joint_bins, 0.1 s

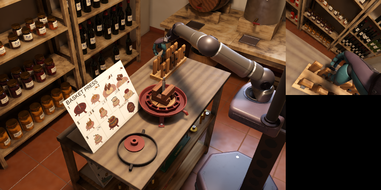R joints -34 58 -68 80 84 50 -51, 700 -15 147, 0 0 -100, 100 3 0, 26, tips 15 27 124, 23 68 125, 6 68 125, -10 40 66, -21 39 59. Torso joints 696. Base. Camera -141 1279 1119, 46 -61 -65, -80 -60 0

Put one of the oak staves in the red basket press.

129 130 130 130 132 125 124 54 129 133 127 128 126 128 128 126 127 128 128 127 127 128 126 128 128 128 128
